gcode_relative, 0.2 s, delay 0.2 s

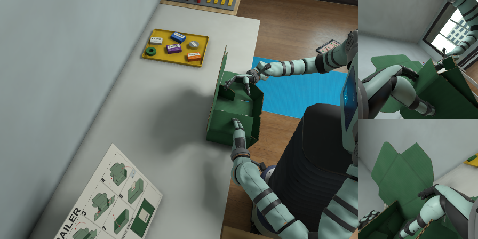R 469 -114 879, -1 100 1, 99 0 12, 81, tips 13 -8 104, 18 86 105, 3 88 105. L 445 102 882, 26 -70 -67, -23 63 -75, 74, tips 12 3 105, 18 -84 105, 3 -83 105. Base. Camera 485 774 1812, 15 -58 -80, -96 -27 1

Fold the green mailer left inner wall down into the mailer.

T1 G91 G1 X1.3 Y0.0 Z7.9 A0.0 B5.3 C0.8 S80.1
T2 G91 G1 X0.4 Y-0.3 Z-0.2 A0.0 B0.0 C0.0 S72.7
